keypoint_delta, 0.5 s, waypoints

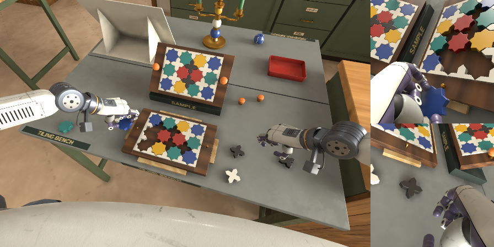R 289 579 263, 0 100 0, -72 0 69, 18, tips 17 24 107, 17 70 108, 6 43 74, -10 40 66, -22 39 60. L -225 575 366, 0 100 1, -88 0 -47, 26, tips 16 -19 107, 16 -75 108, 6 -45 63, -10 -43 56, -22 -42 51. Head 8 57. Camera 630, 0 84 54, 100 0 0

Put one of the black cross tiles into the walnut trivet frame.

R567515481507501499497501501t500499500i500500500m500500499r500500500l500500500 L560505444511501515490501481t501483494i503518493m500500500r500500500l500500500
